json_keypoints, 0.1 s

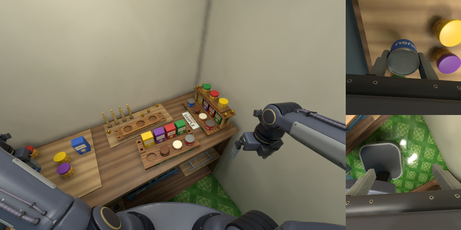R 310 -287 233, 0 0 -100, 0 -100 0, 110. L 297 654 105, 0 0 -100, 43 -90 0, 53. Base. Head 1 46. Camera 52 3 726, 69 1 -73, 1 -100 0
{"right": {"points": [310.3, -286.9, 352.9, 310.0, -222.1, 232.8, 310.0, -352.1, 233.0]}, "left": {"points": [296.9, 654.0, 225.1, 312.4, 621.2, 105.1, 281.2, 687.3, 105.2]}, "base": [0.0, 0.0, 0.000], "head": [0.013, 0.811]}

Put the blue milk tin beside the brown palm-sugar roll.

{"right": {"points": [310.0, -287.3, 352.8, 310.0, -222.4, 232.8, 310.0, -352.4, 232.8]}, "left": {"points": [305.5, 613.2, 252.5, 316.2, 583.6, 132.5, 294.2, 642.7, 132.6]}}
